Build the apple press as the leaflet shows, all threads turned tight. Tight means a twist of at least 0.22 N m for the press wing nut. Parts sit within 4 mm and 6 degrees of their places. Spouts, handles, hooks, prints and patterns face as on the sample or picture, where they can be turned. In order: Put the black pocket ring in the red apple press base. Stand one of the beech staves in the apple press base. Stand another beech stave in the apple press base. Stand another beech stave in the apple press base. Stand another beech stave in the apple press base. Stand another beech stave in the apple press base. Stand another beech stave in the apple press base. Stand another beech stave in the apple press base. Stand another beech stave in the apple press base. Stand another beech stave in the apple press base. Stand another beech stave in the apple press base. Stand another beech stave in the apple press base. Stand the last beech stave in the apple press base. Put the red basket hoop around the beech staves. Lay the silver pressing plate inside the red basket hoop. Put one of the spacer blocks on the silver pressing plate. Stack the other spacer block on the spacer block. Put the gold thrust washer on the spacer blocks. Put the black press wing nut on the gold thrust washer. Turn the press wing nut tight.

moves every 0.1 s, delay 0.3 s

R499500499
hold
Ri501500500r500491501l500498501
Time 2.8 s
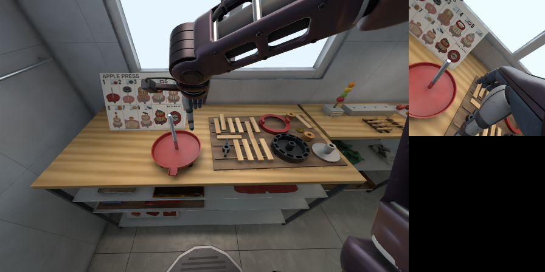C545 R487555332500600500496500600081t513490603i518589604m503590605r489590602l476588586e548488283

Rm501500500r500464495l502480506
Ri502500500m502500500r502446473l505455497
Rr502455456l506448474
Rl504465460
hold
Rl500499486
Rt500501500i500499500m500499500r500501495l500501495
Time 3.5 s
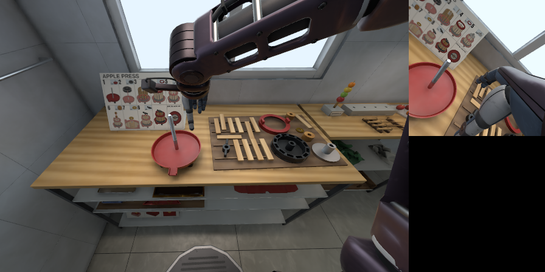C545 R487555332500600500496500600081t513490603i519589604m505590605r491537579l480545584e548488283

R509504502500500501500t500512501i500485501m500488500
R525511506500500503500e531512506
R541517510500500505500t500514501i500487500m500488500e549522508
R549521512500500506500t500511500i500496500m500489500e559532508
R551522512500501507500t500506500i500495500m500495500e562539504
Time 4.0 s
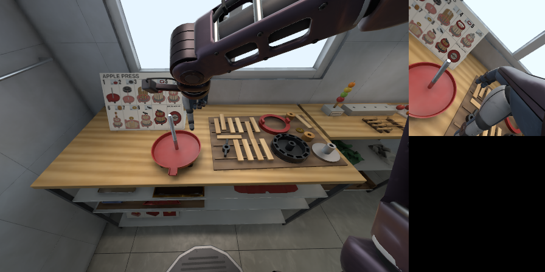C545 R489555332499600500496500600081t513492604i520585605m505587605r491534556l482533551e549489283

R551522511500501507500t500504500m500495500e561545499
R551522511500500506500t500505500i500497500m500499500e556545492
R551523512500500506500t501515499i500494500m500494499r500500498l501500498e552547487
R551522512500501506500t500506500i500497500m500497500r500500499l501500500e545546482
R551522512500501506500t500497500i500501500m500499500r500500501e539546479
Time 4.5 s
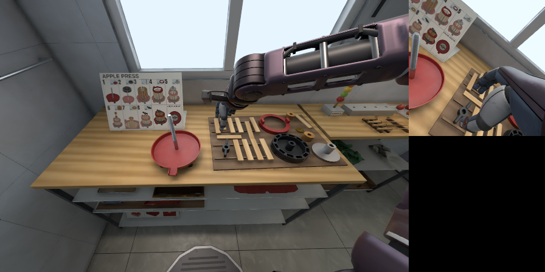C545 R512566338488599500496500600051t513508604i520571605m505572605r491534555l482533550e577505285

R551522512500500506500r500500501l500500501
R551522512500500506500
R550522512500501506500
R550521512500501506500
R551522512500500506500
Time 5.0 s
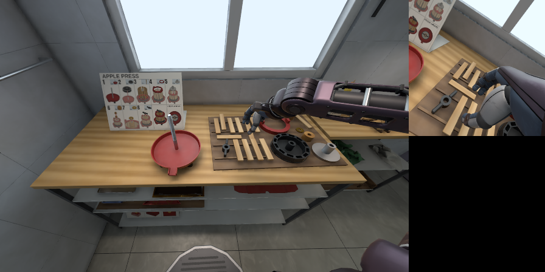C545 R538577345477597500497500600045t513512605i520569605m505569605r491534555l482533550e600528276

R551522512500500506500
R551522512500501506500
R551522512500501506500
R551522512500500506500
R551522512500500506500
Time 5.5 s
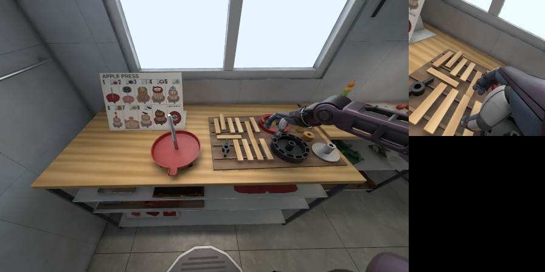C545 R564589351466594499497500600048t513509605i520570605m505569605r491534555l482533550e607541267

R548521512501500506500
R544519511501500505500
R531513508501500504500
R513505503
R502500500
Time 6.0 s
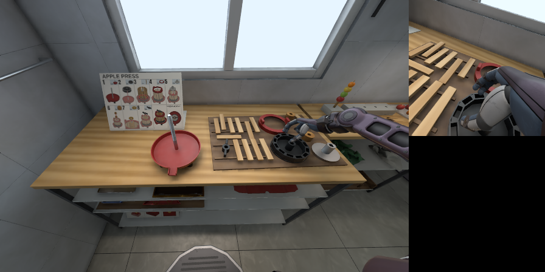C545 R590600357455589499498500600048t513509605i520570605m505569605r491534555l482533550e607548270

R499498499500501499500
hold
hold
hold
hold
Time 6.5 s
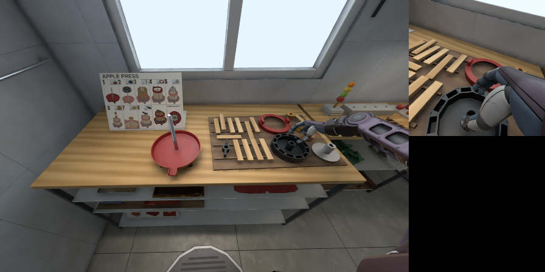C545 R598603359452588499498500600048t513509605i520570605m505569605r491534555l482533550e605551274

R498499498
hold
hold
hold
R500509499
R502518499
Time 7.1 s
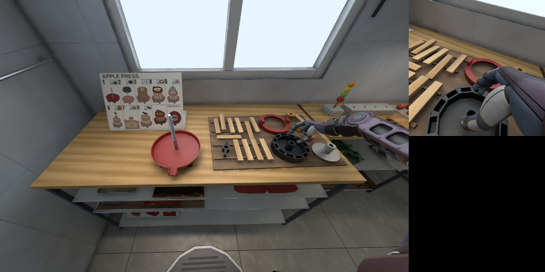C545 R598603359452588500499500600048t513509605i520570605m505569605r491534555l482533550e605551273

R502522499500499500500
R501519499
R500517499
R499514499
R499509499
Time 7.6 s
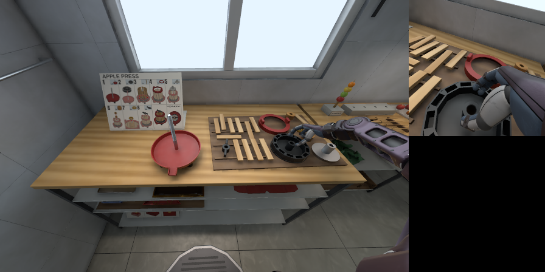C545 R599609359452588499498500600048t513509605i520570605m505569605r491534555l482533550e604554275

hold
hold
hold
Rt500513500i500488500m500488500
hold
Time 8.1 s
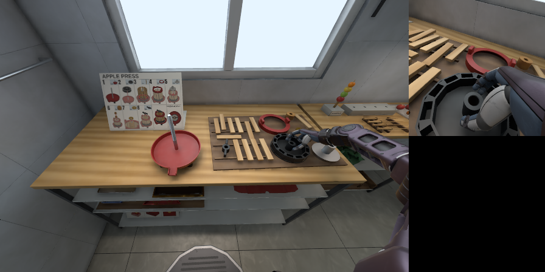C545 R599615359452588499498500600048t513509605i520570605m505569605r491534555l482533550e603557276

Ri500488500m500489500
Rt500506499i500498499m500498499
Rt501515496i499496498m500495497r500500498l500500498
Rt502525491i499491497m500490495
Rt502525491i499489497m500488495r500500497l501500498
Rt502525491i499486497m499485495l501501498
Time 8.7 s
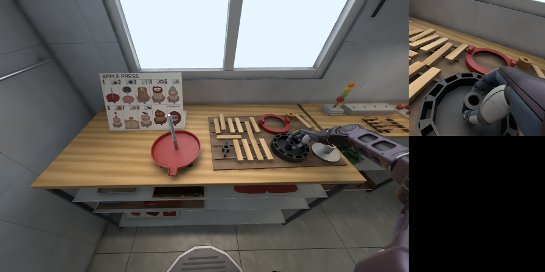C545 R599615359452588499498500600028t513519605i520559605m505560605r491534555l482533550e603557276

Rr500500498
Rr500500498l500500498
Ri498488496m500486495r500500498l500500498
R499497499
R499487499r500500498l500500498
R498475500
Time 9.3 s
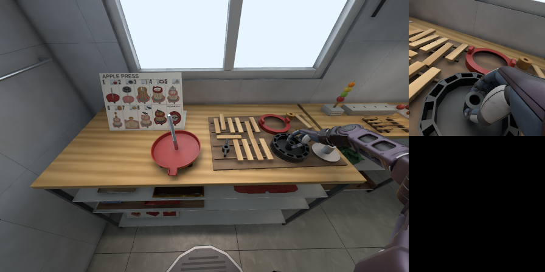C545 R599615359452588499498500600025t513521604i520558605m504559605r492534551l482534546e603557276

R492465500
R483462500500498500500t503525491r500501498l500501499
R469464501500496500500
R457468502500494500500
R451471503500492500500
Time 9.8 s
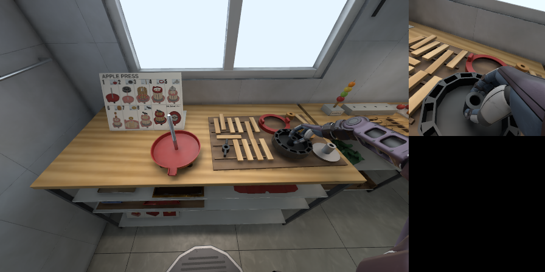C545 R597606359452588499498500600024t512521604i520557605m504559605r492534549l482533544e604554274

R449471503500492500500
R450471503500492500500
R450471503501493500500
R450471503501492501500e491486513
R450472502500492501500e489485515
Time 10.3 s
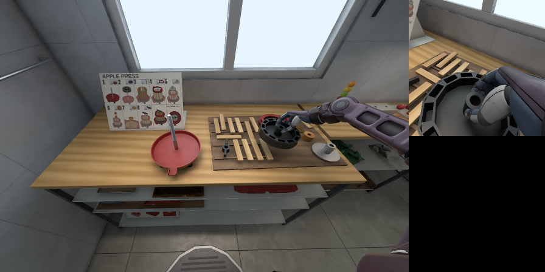C545 R576591361453588493486500599024t512521604i520557605m504559605r492535548l482534543e604547274

R450472502500492500500e486485519
R450472502500493500500e485486518
R450472503500493500500e482485520
R450471503500492500500e480485520
R450472503500492500500e477484521
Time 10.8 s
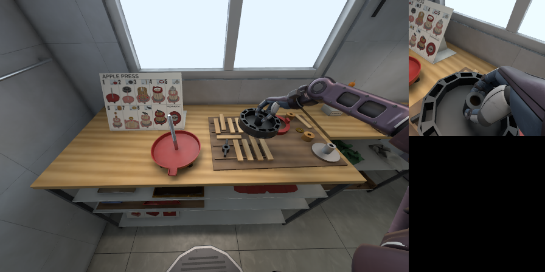C545 R551578362454588487473500596024t512522604i520557605m504559605r492535548l482534543e599541281

R450472502500493500500t504526491r500501499l500501499
R450471502501493500500
R451472502501493500500
R454474502500493501500
R460477502500494501500e472487515
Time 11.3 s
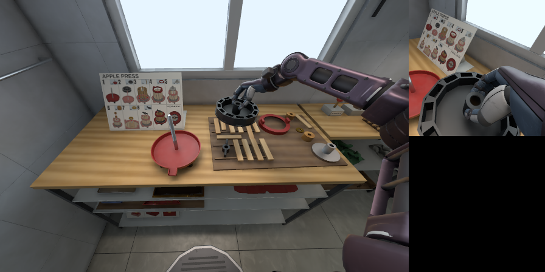C545 R526565364457588481461501592024t512522604i520557605m504559605r492535547l482535543e588532292

R476486501
R491493499
R500498498500500500500
hold
R499498499
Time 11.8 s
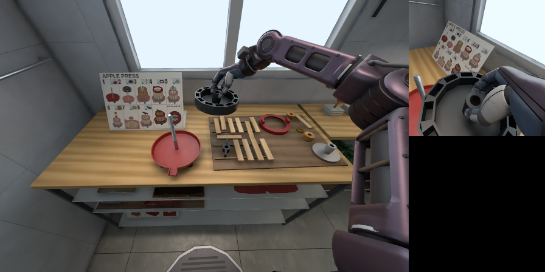C545 R508555365458588477452500588024t513522604i520558605m504559605r492536547l481535542e575526300

hold
R490498496
R476498492501501499500
R461498488502501498500
R452499485502501497500
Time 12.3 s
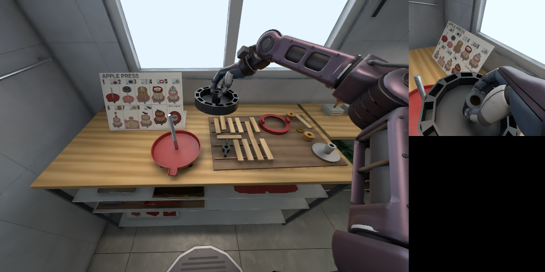C545 R508555365458588477452500588024t513522604i520557605m504559605r492536547l481535542e575526300

R449499484501502498500e474483506
R448499484501502498500e470480505
R450499484501501498500e468482504
R453500484501501498500e468485504
R459501487e471489503
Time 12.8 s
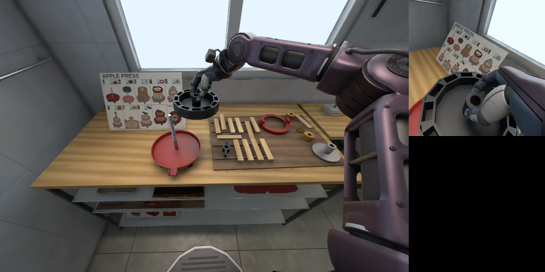C545 R487555359460589479454500589024t513522604i520557605m504559605r492536547l481535542e567521302

R466503489
R477503492
R489501496
R497498498
hold
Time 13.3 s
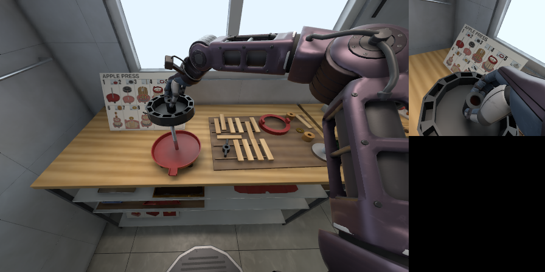C545 R466557353462591481455501589024t513522604i520557605m504559605r492536547l481535542e552514304

hold
hold
R500500499
R501502499500501500500
R501504499
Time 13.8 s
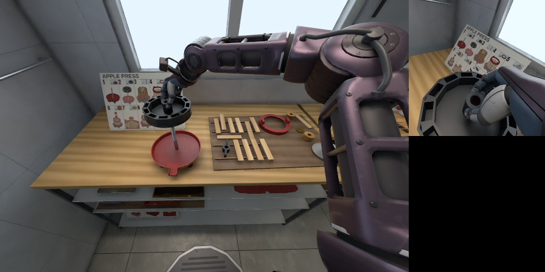C545 R465557352462591481455500589024t513522604i520557605m504559605r492536547l481535542e549514304

R500504499
R500505499
R500504499
R499504499
R499504498
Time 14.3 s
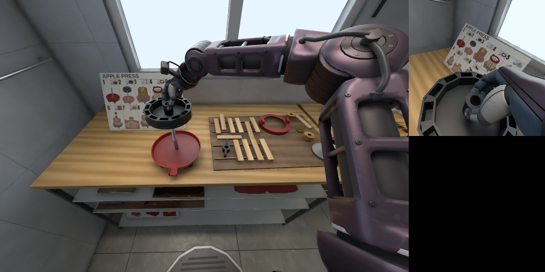C545 R465559353462590481456500590024t513522604i520557605m504559605r492536547l481535542e550514305

R499504498
R500504499
hold
hold
hold
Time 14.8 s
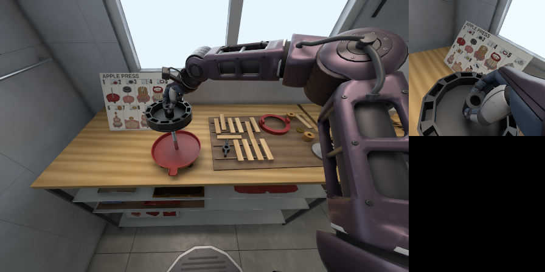C545 R465562352462590481456500590024t513522604i520557605m504559605r492536547l481535542e550515305

R499510499
R499522499e498505503
R499529499e497507504
R499528499e497508504
R499529499t501526490e496510505
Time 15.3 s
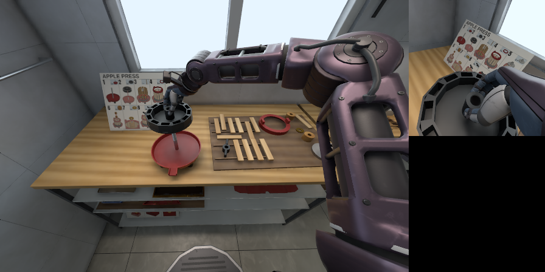C545 R465566353462590481456500590024t513522604i520557605m504559605r492536547l481535542e550516306

R499530499e495510505
R500529499e495509505
R500529499e494510505
R500529499
R500529499e496516506
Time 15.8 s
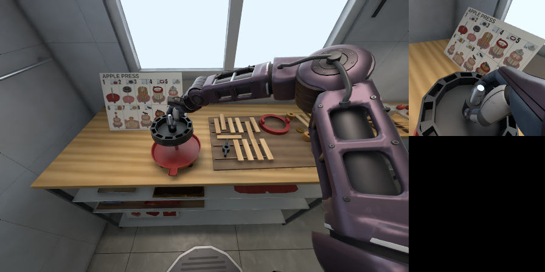C545 R465581353462590481456500590024t513522604i520557605m504559605r492536547l481535542e548521308

R500529499e498520507
R500528500e502525507
R500526499e503525506
R500524499501500500500
R500518500
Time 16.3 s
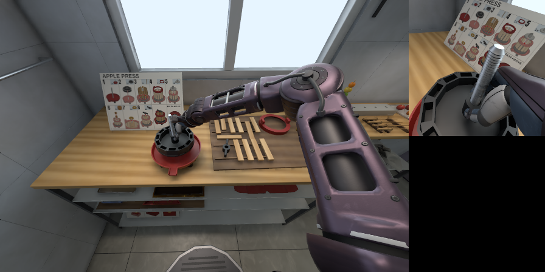C545 R465597353462590481456501590024t513522604i520557605m504559605r492536547l481535542e546528311

R499511500
R500504499
hold
hold
hold
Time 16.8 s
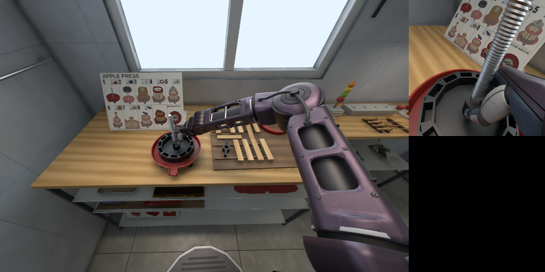C545 R465607353462591481456500590024t513522604i520557605m504559605r492536547l481535542e546537313

R499499499t501514497i499494499m501493498
Rt501500500i500499500m500499500
Rt500498500i500502500m500502500
Rt500496500i500504500m499504500
Rt500490500i500510500m500510500r500500501l500500501
Rt500490499i500510500r500499505l501498503
Rt500494500i500505500m501504500r500499504l500499503
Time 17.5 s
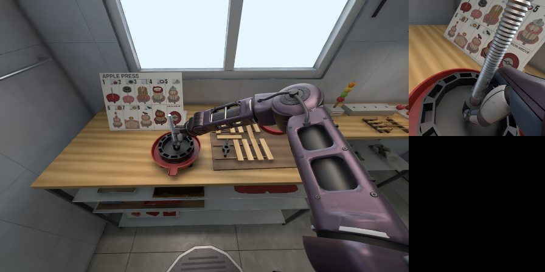C545 R465607353462591481456500590028t513519605i520559605m505560605r492536547l481535542e546538313

Ri500501500l501498505
Rr500498503l500499503
hold
R500499499r500499503l500500501
Rl500500501
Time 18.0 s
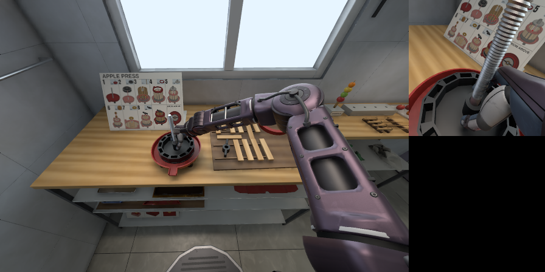C545 R465607353462591481456500590045t513510604i520567605m505568605r492535551l482534547e546538313

hold
R499499499r500501501l500500501
hold
Rl501500501
R499499499r500500501
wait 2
R500488499
R503477501
R512471505
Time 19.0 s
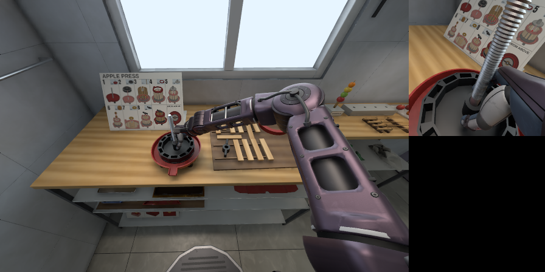C545 R465607353462591481456500590045t513510605i520567605m505568605r492534556l482533550e546538313

R520471509
R517467508
R508461503
R501458499e507482493
R499456498e504481493
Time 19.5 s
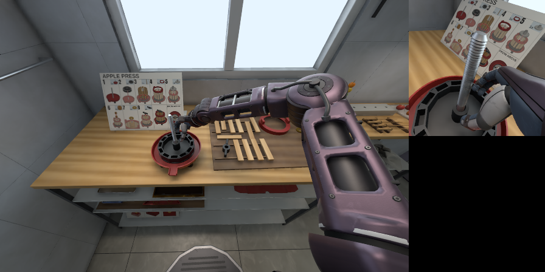C545 R471595356462591482456500590045t513510605i520567605m505568605r492534556l483533550e551532311

R499457499e502481493
R499458499
R499459499
R499463499
R498476499
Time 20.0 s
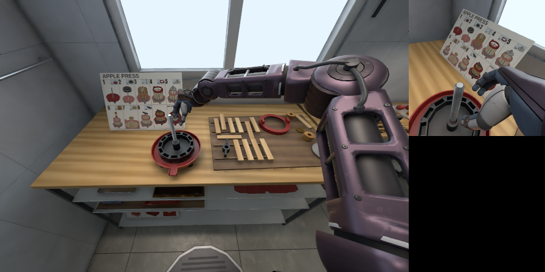C545 R472574356462591481456500590045t513510605i520567605m505568605r492534556l483533550e555524308

hold
hold
R499500499
hold
Ri500502501m500499500
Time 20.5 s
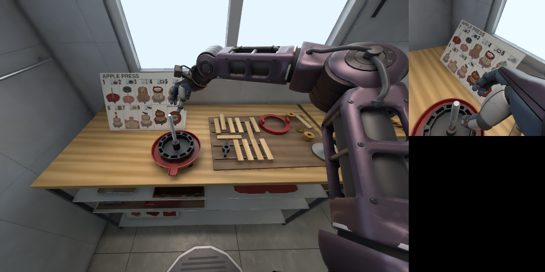C545 R471562356462591481456500590045t513510605i520567605m505568605r492534556l483533550e555519306

Rt500495500i498507501m499490496
Rt500488501i496514501m499476482
Rt500482500i495518499m500471466
Rt500483498i494515497m501480463
Rm501491478
Ri498503499m501498491
Rm500500496
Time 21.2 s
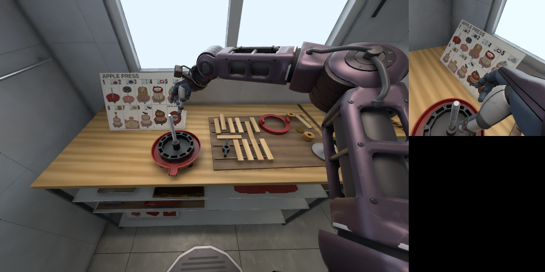C545 R472562356462591481456500590051t512499606i517581606m504545588r492534556l483533550e555519306

hold
B500498501
B501492503
B502483506
B503473509
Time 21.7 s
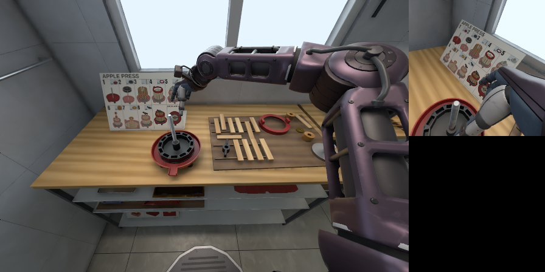C545 R472562356462591481456500590061t512489603i513589604m505537563r492534556l483533550e555519306

B503464513
B504456516
B505449518
B506444519
B507440521
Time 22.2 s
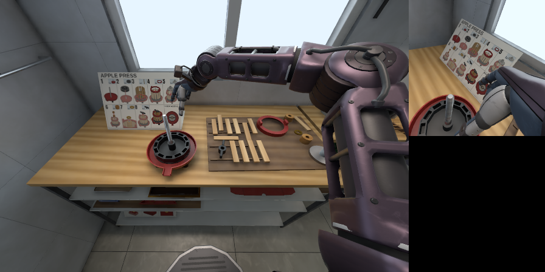C545 R472562356462591481456500590061t512489603i513589604m505537563r492534556l483533550e556519306

B507436523
B507434524
B507434524
B507434523
B507435523
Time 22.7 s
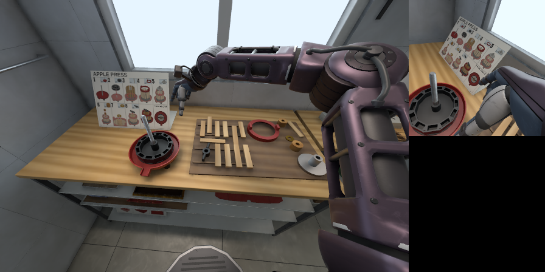C545 R472562356462591481456500590061t512489603i513589604m505537563r492534556l483533550e555519306

B506440521
B506445519
B505451517
B505457515
B504465513
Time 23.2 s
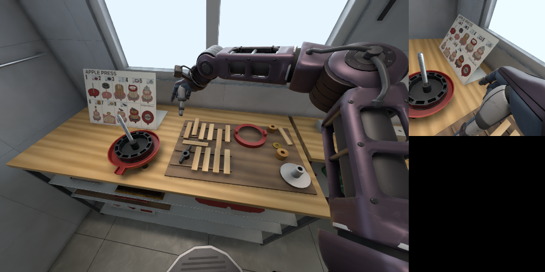C545 R471562356462590481456500590061t512489603i513589604m505537563r492534556l483533550e554519306

B503474510
B501484506
B500493502
hold
hold
